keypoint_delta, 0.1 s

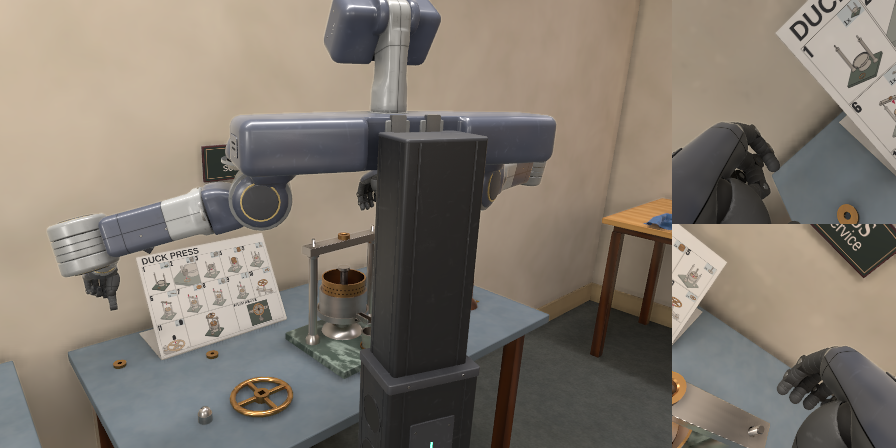R 108 363 1397, 3 100 4, -55 -2 83, 54, tips 15 12 124, 21 81 125, 4 81 125, -13 82 122, -27 84 110. L -554 566 1165, 0 100 -1, 51 -1 -86, 31, tips 16 -14 110, 16 -78 109, 6 -43 75, -10 -40 66, -22 -39 59. Base. Camera 740, 1 28 96, 100 -2 0

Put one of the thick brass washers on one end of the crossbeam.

R546502528497501492499501504t500500500i500500500m500500500r500501500l500500500 L502554500499500508499499497t499498499i499500501m500500500r500500499l500500500 B500500500
